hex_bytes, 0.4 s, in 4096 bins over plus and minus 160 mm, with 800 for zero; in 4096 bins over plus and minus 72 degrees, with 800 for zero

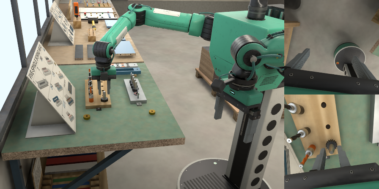R -158 607 1206, 0 100 1, 98 0 18, 30. L 260 417 647, 0 100 0, -42 0 91, 110. Base. Camera 675, 2 46 89, 100 -4 0

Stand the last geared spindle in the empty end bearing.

8007FC8B4800800800BA6800800800800800800000800800800
